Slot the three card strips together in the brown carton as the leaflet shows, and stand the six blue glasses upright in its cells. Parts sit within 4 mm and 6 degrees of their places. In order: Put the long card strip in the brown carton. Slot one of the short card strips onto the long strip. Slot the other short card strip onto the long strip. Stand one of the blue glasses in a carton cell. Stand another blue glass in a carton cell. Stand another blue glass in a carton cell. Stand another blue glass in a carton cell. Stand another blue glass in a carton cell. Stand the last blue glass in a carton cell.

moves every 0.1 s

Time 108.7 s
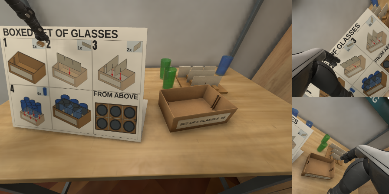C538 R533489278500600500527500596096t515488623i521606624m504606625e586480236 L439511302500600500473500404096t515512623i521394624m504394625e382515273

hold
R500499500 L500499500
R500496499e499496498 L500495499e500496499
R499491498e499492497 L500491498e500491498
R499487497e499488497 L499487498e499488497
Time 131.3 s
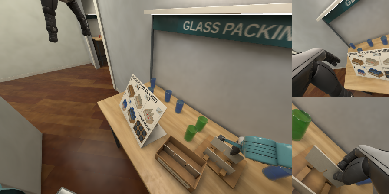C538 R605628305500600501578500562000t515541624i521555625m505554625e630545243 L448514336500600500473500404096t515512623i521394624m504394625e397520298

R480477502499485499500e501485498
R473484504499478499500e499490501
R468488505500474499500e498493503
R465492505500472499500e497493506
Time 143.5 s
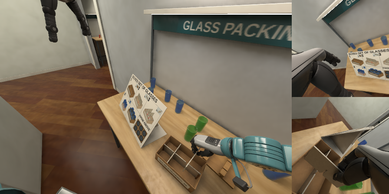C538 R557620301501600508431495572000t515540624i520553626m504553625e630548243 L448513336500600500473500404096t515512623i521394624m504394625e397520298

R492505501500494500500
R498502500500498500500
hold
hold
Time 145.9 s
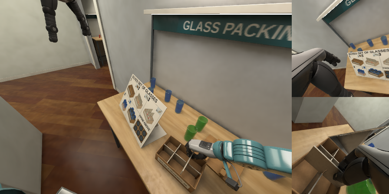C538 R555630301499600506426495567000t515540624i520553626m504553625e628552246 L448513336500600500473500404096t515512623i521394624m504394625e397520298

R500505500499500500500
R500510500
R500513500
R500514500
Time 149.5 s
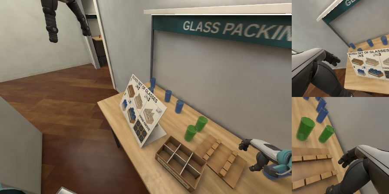C538 R612620296501600501528498596065t515507625i521587626m504586625e637549209 L448514337500600500473500404096t515512623i521394624m504394625e397520298

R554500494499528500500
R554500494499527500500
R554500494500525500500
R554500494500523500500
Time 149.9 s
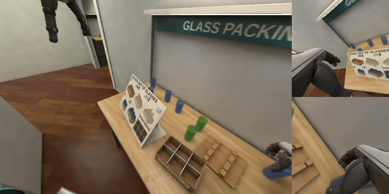C538 R635620293500600501563500578065t515507625i521587626m504586625e636548206 L448514336500600500473500404096t515512623i521394624m504394625e397520298

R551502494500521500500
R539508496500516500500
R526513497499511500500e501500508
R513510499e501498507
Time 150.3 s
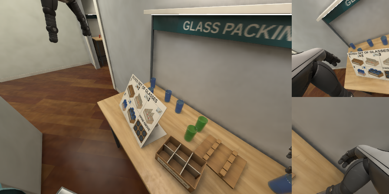C538 R653623291499600500580501559065t515507625i521587626m504586625e636549208 L448514337500600500473500404096t515512623i521394624m504394625e397520298

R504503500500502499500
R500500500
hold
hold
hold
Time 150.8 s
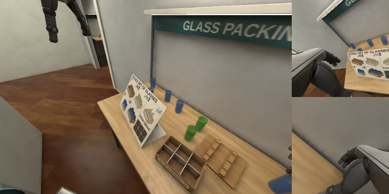C538 R654624292500600500582500558065t515507625i521587626m504586625e637548209 L448514337500600500473500404096t515512623i521394624m504394625e397520298

hold
R499500500
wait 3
R498493495500501500500
R496488489500502500500
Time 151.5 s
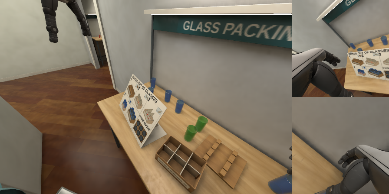C538 R653622290500600500582500557065t515507625i521587626m504586625e637548208 L448514337500600500473500404096t515512623i521394624m504394625e397520298

R492491478500503500500
R490498471500504500500
R491506475500504500500
R494512484
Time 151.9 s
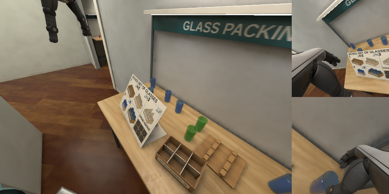C538 R650622280500600500585500553065t515507625i521587626m504586625e635547199 L448514337500600500473500404096t515512623i521394624m504394625e397520299

R497510493
hold
hold
hold
R500508500500501500500
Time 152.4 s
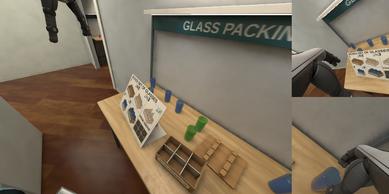C538 R649624279500600500585500553065t515507625i521587626m504586625e635548198 L448514337500600500473500404096t515512623i521394624m504394625e397520298

R500516500t500502500i500498500m500497500
R500519500t500504500i500496500m500495500
R500518500t500504500
R500514500t500504500i500496500m500495500
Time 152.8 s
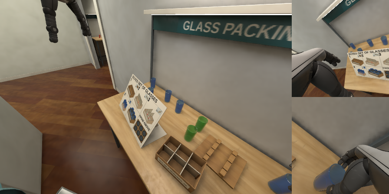C538 R649631279500600500585500552059t515510625i521584626m504582625e636549201 L448514337500600500473500404096t515512623i521394624m504394625e397520298

R500509500t500504500i500496500m500495500
R501505500i500496500m500495500
R500502500t500504500i500495500m500495500
Rt500499500i500495500m500499500
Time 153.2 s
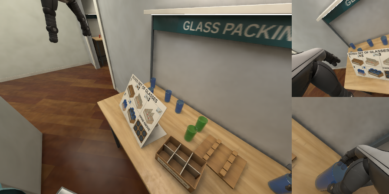C538 R649634279500600500585500552051t515513625i521579626m504578625e636549202 L448514337500600500473500404096t515512623i521394624m504394625e397520298

Ri500495500m500501500
Rt500502500i500498500m500499500
Rt500509499i500497499m500497499
R500499500t501514498i500494499m500495499
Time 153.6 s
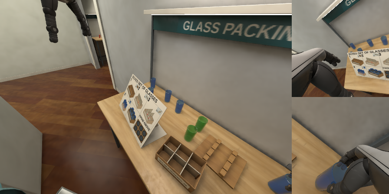C538 R649634279500600500585500552050t515512625i521577626m504577625e636549202 L448514337500600500473500404096t515512623i521394624m504394625e397520298

R500491500t501514498i500492498
R500479500t501514498i500490499m500494499
R499466500
R495457502
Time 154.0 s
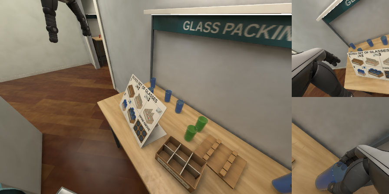C538 R649626279500600500585500552048t515514624i522576626m504577625e635548199 L448514337500600500473500404096t515512623i521394624m504394625e397520298

R484456507500499500500
R471462512500498500500
R460474516500497500500
R453486519500497500500
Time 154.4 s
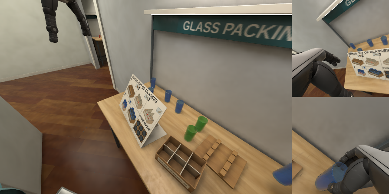C538 R638610283500600501584499554047t515514624i522576626m504577625e636546200 L448514337500600500473500404096t515512623i521394624m504394625e397520298

R450494520500497501500
R450498520499497501500e504499541
R450500519499496500500
R450499520500496500500
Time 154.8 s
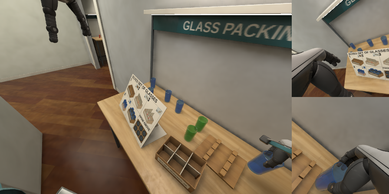C538 R616608291500600500581500559047t515514624i522576626m504577625e637547217 L448514337500600500473500404096t515512623i521394624m504394625e397520298

R449500520500497500500
R450500520500497500500
R450500520500496501500
R450500519500496501500e480501552
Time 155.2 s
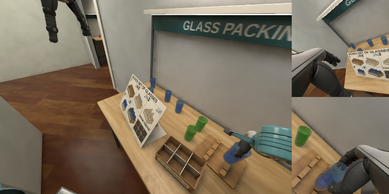C538 R594608300500600500578500563047t515514624i522576626m504577625e632549239 L448514336500600500473500404096t515512623i521394624m504394625e397520298

R449500519500496500500
R450499520500496500500
R450499520500497500500
R450500519500497500500e463499544
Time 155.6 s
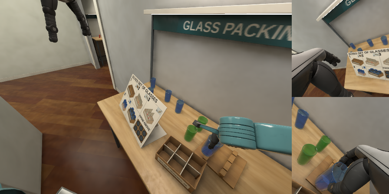C538 R572608308500600500575500567047t515514624i522576626m504577625e619550261 L448513336500600500473500404096t515512623i521394624m504394625e397520298

R449500519500497501500e460490541
R450500519500497501500e458484537
R451500519500497500500e455488533
R453502519500497500500e456499527
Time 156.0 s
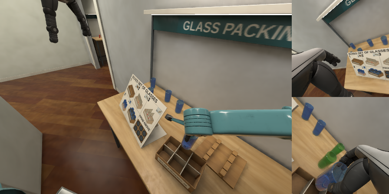C538 R550609316500600500572500570047t515514624i522576626m504577625e600545278 L448514337500600500473500404096t515512623i521394624m504394625e397520298

R462506515
R474510510501498501500
R487507505
R496502501
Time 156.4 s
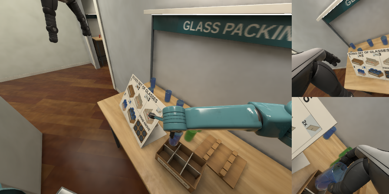C538 R538612320500600500570500572047t515514624i522576626m504577625e589548283 L448514337500600500473500404096t515512623i521394624m504394625e397520298

hold
hold
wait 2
R501500500
hold
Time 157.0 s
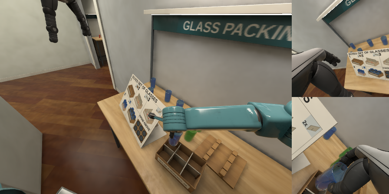C538 R538612320499600500570500572047t515514624i522576626m504577625e589548283 L448514337500600500473500404096t515512623i521394624m504394625e397520298

hold
hold
R501506500500500499500
R501513500
R500520500500500499500
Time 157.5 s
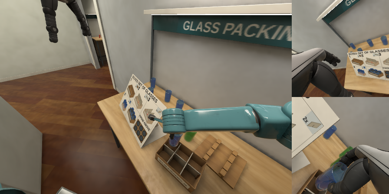C538 R538615320500600500570500572047t515514624i522576626m504577625e589549283 L448514337500600500473500404096t515512623i521394624m504394625e397520298

R499525500
R499528500
R500528499
R500524500
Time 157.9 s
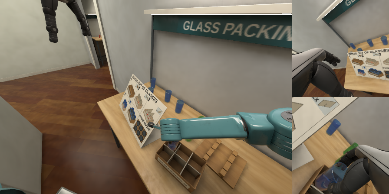C538 R538626320501600500570499572047t515514624i522576626m504577625e587556283 L448514337500600500473500404096t515512623i521394624m504394625e397520298

R500519500t500510499i499493499m501496499
R500513500t500504500i500498500m500498500
R500508500t500499500i500501500m500501500
R500504500t500499500i500501500m500502500
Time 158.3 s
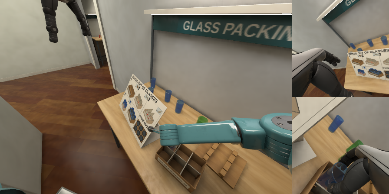C538 R538633320501600500570499572049t515513624i522577626m504577626e586559283 L448514337500600500473500404096t515512623i521394624m504394625e397520298

Rt500498500i500502500m500502500
Rt500498500i500502500m500502500
Rt500496500i500506500m500505500
Rt500497500
Rt500499500
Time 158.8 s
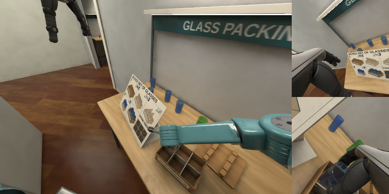C538 R538633320501600500570499572058t515509624i522583626m504582625e586559283 L448514337500600500473500404096t515512623i521394624m504394625e397520298

R500497500t500501500i500501500 L500502500t500498501i500502501m500503500
R500483500 L500510500t500492501i500508501m500508500e493503495
R502469500 L500520500t500489501i500511501m500512500e486507490
R514466497499496500500 L499526500t500488500i500513500m500512500e483509487
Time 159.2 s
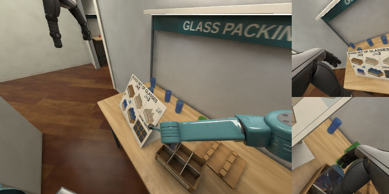C538 R538626320501600501570499572059t515510624i522584626m504583625e587555283 L448518337500600500473500404089t515505624i521402626m504401625e394522296

R529471494499492500500 L500529500t500488500i500511500m500512500e484511488
R542480492500490500500 L501529500t500495500i500502500m500502500
R550489490500489500500 L501530499t500485500i500509500m500506499
R553495489499488500500 L500531500t500498500i500502500m500503500
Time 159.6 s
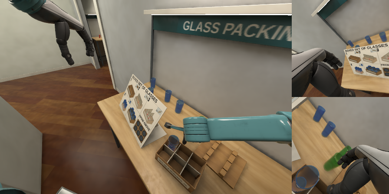C538 R555617317501600500559499581059t515510624i522584626m504583625e606546274 L448531336500600500473500404069t515494624i521411626m504410625e388527292

R554498490500487500500 L499531500t500490500i500506500m500504500
R554499490500487500500 L499531500t500504500i500498500
R553500490500487500500 L500531500
R553500490500486500500 L500531500i500498500
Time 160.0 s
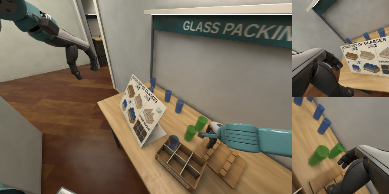C538 R578617313500600500542500591059t515510624i522584626m504583625e625543253 L448545337500600500473500404062t515491625i521414626m504413625e384534288

R554500490500486500500 L500530500
R554500489499487500500 L500529500
R554500490499488500500 L500528500
R553500490500489500500 L500525500
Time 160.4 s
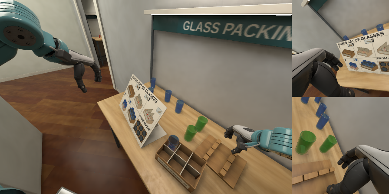C538 R602617309500600500523500597059t515510624i522584626m504583625e635542229 L448557337500600500473500404064t515493624i521413626m504414625e381538284

R551500490500489500500 L500522500
R543500492500492500500 L500518500
R533500494500495500500 L500514500
R518500497500497500500 L499508500
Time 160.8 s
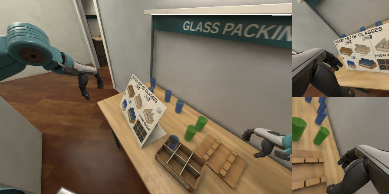C538 R620616306500600500511500599059t515510624i522584626m504583625e637543216 L448565337500600500473500404064t515493624i521413626m504414625e379540282

R506500499 L499503500
hold
hold
hold
hold
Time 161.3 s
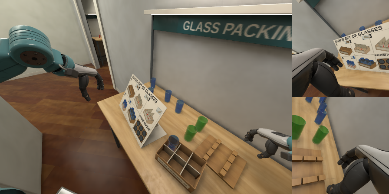C538 R622616306500600500510500600059t515510624i522584626m504583625e637543215 L448566336500600500473500404064t515493624i521413626m504414625e379540281

R499501500
hold
hold
hold
R500497499 L500498500
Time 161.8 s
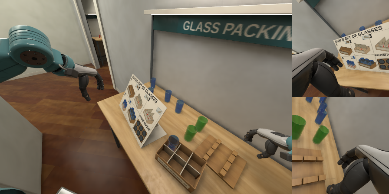C538 R621617306500600500510500600059t515510624i522584626m504583625e637543215 L448566336500600500473500404064t515493624i521413626m504414625e379540281

R500491499e499502495 L500491500e501495502
R500482500e499501493 L500482499e502493504
R500483500e499498494 L500483499e502494504
R500488500e498496497 L500489500e501495502
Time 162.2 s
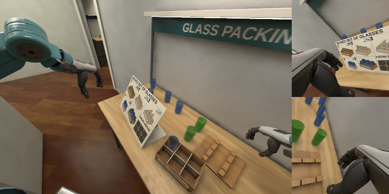C538 R622613306500600500510500600059t515510624i522584626m504583625e637547214 L448563337500600500473500404064t515493624i521413626m504414625e380541283

R500486500e498493498 L500486501e502491501
R500481500e498488498 L500481500e502487502
R500479500e498487498 L500478500e503486503
R500481500e498488498 L500481500e503487502
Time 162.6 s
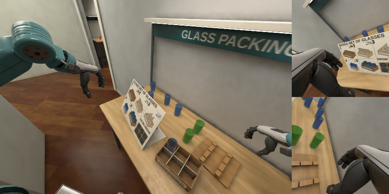C538 R622615308500600500510500600059t515510624i522584626m504583625e637552215 L449564339500600500473500404064t515493624i521413626m504414625e381546286

R500488500e498491499 L500488501e502490501
Re499498500 Le502498501
hold
hold
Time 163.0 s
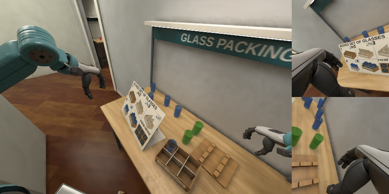C538 R622617309500600500510500600059t515510624i522584626m504583625e636554215 L449566340500600500473500404064t515493624i521413626m504414625e382548287

hold
hold
B500501499
B500505494
